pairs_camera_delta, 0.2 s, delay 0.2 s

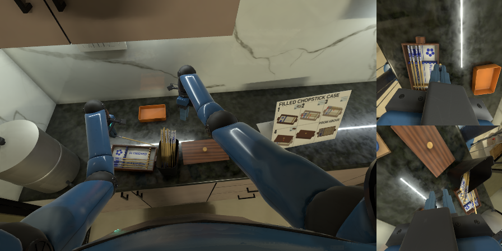R -20 -47 881, -6 76 64, -38 58 -72, 20. L -387 46 894, -4 51 86, 24 -83 50, 5. Base. Head -6 57. Camera 1745, 0 -54 -84

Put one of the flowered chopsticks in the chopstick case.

R: position x=+0 y=+0 z=+0 | L: position x=-21 y=+51 z=+53 rotation rx=-1.6 ry=-6.4 rz=-7.1 grip=-5 | base forward=+0 left=+0 turn_left=+0.0
